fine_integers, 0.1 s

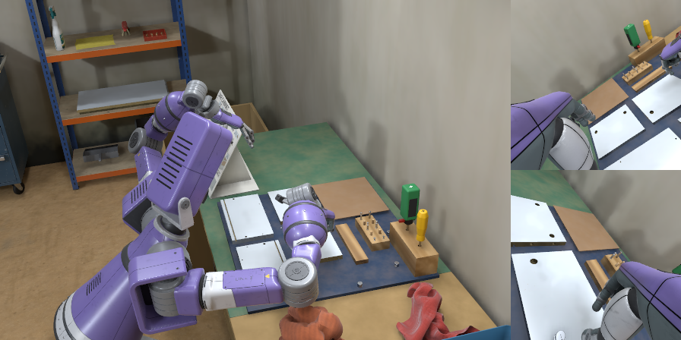R 545 70 935, -5 -2 -100, 81 58 -5, 16, tips 15 25 124, 15 68 125, 7 44 74, -10 40 66. L 352 369 1134, 0 0 -100, -100 0 0, 96, tips 15 12 123, 21 -106 124, 4 -106 125, -13 -107 122. Base. Camera 125 -1322 1999, 15 86 -49, 98 -21 -6
54492,6993,93529,-14196,-27598,634,1566,1480,2526,12435,1539,6832,12547,666,4353,7409,-1002,4047,6597,35235,36879,113418,22210,-22217,11,9600,1501,1200,12308,2111,-10567,12423,395,-10621,12530,-1256,-10690,12154,0,0,0

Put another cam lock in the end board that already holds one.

56869,2240,92629,-14470,-27530,708,1573,1495,2512,12434,1530,6852,12546,663,4349,7415,-1004,4046,6608,35237,36886,113417,22215,-22218,-4,9600,1501,1200,12308,2111,-10567,12423,395,-10621,12530,-1256,-10690,12154,2,-8,0
